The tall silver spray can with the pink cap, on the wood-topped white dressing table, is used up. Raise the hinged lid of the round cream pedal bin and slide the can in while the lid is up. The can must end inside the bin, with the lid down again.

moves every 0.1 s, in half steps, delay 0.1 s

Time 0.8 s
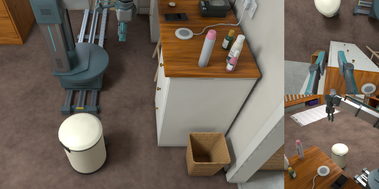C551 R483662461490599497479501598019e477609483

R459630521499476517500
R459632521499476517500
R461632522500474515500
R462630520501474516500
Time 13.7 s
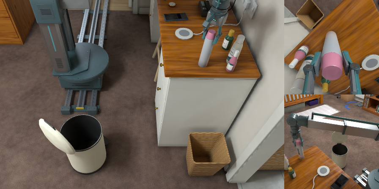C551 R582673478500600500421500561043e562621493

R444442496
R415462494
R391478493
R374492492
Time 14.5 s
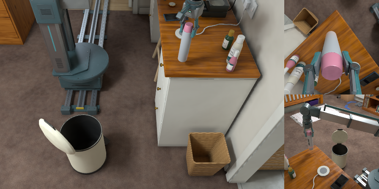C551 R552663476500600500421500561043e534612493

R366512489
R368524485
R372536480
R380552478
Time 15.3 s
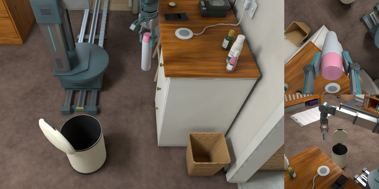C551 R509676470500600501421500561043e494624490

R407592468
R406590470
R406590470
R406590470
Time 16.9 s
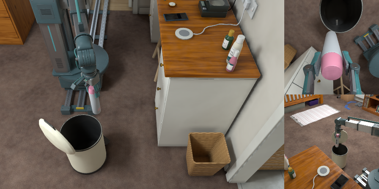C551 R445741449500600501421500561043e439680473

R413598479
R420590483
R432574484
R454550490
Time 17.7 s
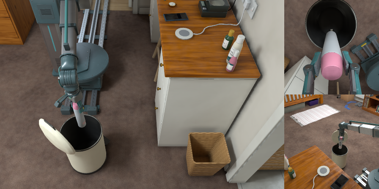C551 R424764444500600500421500561043e421700468

R500526500
R500554500
R500586500
R500604500
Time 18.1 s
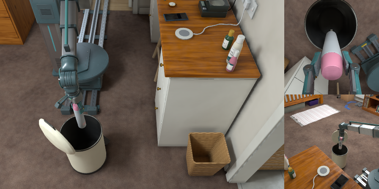C551 R424770444500600500421500561043e421707468

R500612500
R500616500
R500616500
R500616500
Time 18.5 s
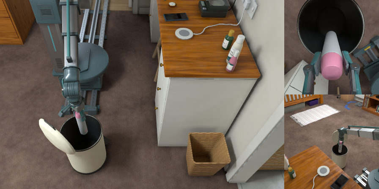C551 R424789444500600500421500561043e421725467

R500616500
R500616500
R500616500
R500618500
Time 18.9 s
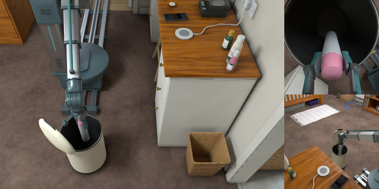C551 R424810444500600500421500561043e421743466

R500616500
R500616500
R500616500
R500616500
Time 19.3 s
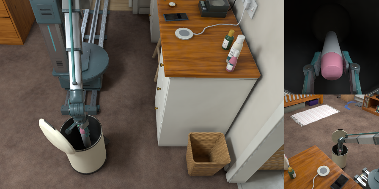C551 R424830444500600500421500561043e422762464

R500610500
R500600500
R500584500
R500566500
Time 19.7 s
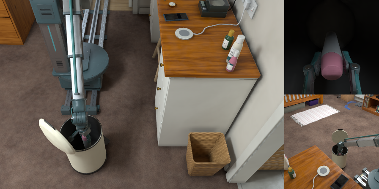C551 R424847444500600500421500561043e422775464

R500540500
hold
hold
hold
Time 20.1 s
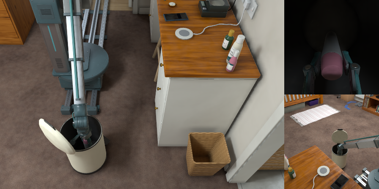C551 R424856444500600500421500561043e422783463

R500500500500500500537
hold
hold
hold
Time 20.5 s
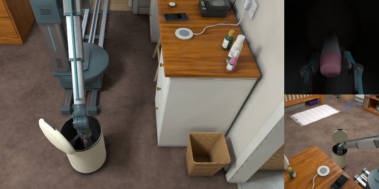C551 R424856444500600500421500561057e422783463

hold
hold
R500494500
R500470500
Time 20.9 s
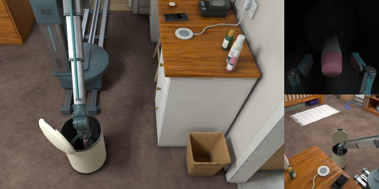C551 R424856444500600500421500561080e422783463

R500438500
R500404500
R499380502
R500366500
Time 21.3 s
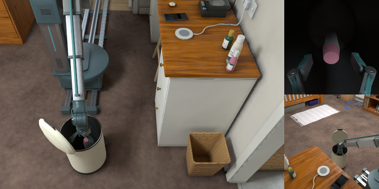C551 R424845444500600500421500561080e422775463

R499360502
R500360500
R500360500
R500360500
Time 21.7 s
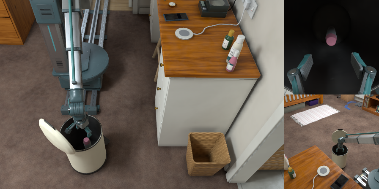C551 R424821444500600500421500561080e421754465

R498360499
R495360496
R492362490
R485364480
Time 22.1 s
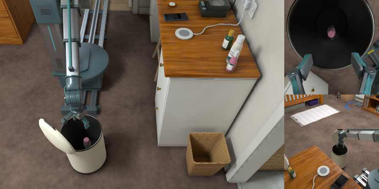C551 R424796444500600500421500561080e421732466

R478366472
R471370462
R466374455
R459378446
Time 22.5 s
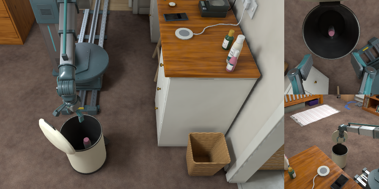C551 R420773439500600500421500561080e418711463

R454382441
R451386435
R450392433
R442410425
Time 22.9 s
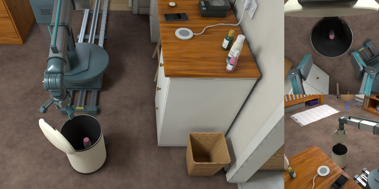C551 R411751427500600500421500561080e410689451

R437432418
R432460413
R430484413
R438506420
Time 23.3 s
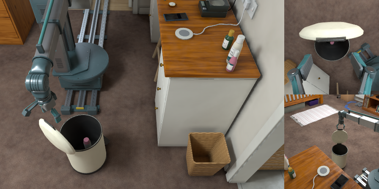C551 R401742415500600500421500561080e403682441

R449526434
R467550456
R483566479
R497574497
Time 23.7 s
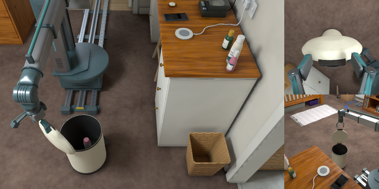C551 R393747404500600501421500561080e394685429

R508572510
R525552531
R540530552
R552512568
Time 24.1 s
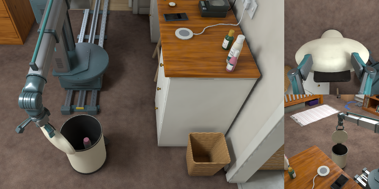C551 R395758407500600500421500561080e395695430

R558508575
R559514578
R560516576
R556514574
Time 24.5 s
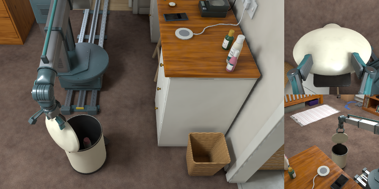C551 R405759419500600500421500561080e403697442

R554502569
R543470555
R533434542
R522404528
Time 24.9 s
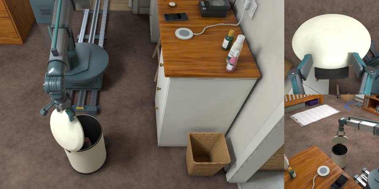C551 R414756431500600500421500561080e413694455

R517390521
R512398517
R509416513
R507448508
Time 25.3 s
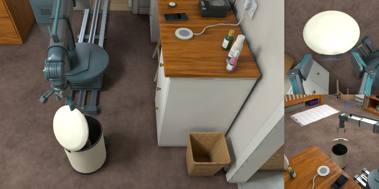C551 R416739434500600500421500561080e415679459

hold
R502494501
hold
hold
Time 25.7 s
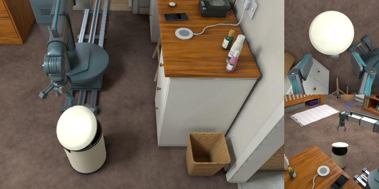C551 R417736435500600500421500561080e415676459

hold
hold
hold
hold
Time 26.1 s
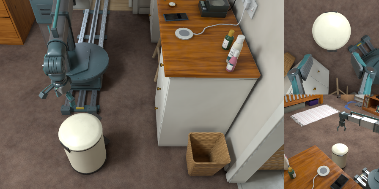C551 R417736435500600500421500561080e415676459

hold
hold
hold
hold
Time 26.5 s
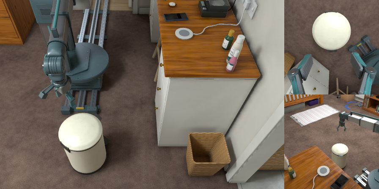C551 R417736435500600500421500561080e415676459

hold
hold
hold
hold
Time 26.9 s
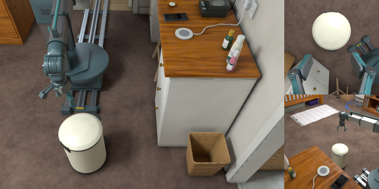C551 R417736435500600500421500561080e415676459

done
